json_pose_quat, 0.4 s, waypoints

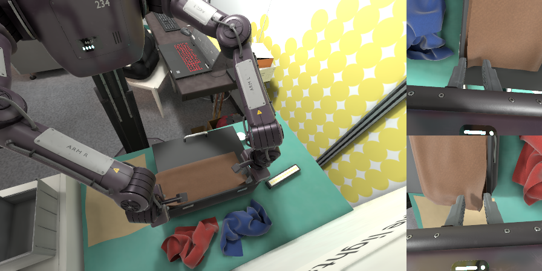R 542 -43 157, -23 26 -94, 94 -19 -28, 30. L 619 266 154, -4 -3 -100, -98 21 3, 26. Base. Camera 764 -74 848, -46 35 -82, 55 83 6
{"right": {"position": [0.542, -0.043, 0.157], "rotation": [0.176, -0.772, -0.611, 0.010], "gripper": 0.030}, "left": {"position": [0.619, 0.266, 0.154], "rotation": [0.023, 0.629, -0.777, 0.000], "gripper": 0.026}, "base": [0.000, 0.000, 0.000]}

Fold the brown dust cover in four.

{"right": {"position": [0.553, -0.060, 0.182], "rotation": [0.145, -0.750, -0.643, -0.063]}, "left": {"position": [0.625, 0.265, 0.183], "rotation": [-0.011, 0.657, -0.753, 0.043]}}
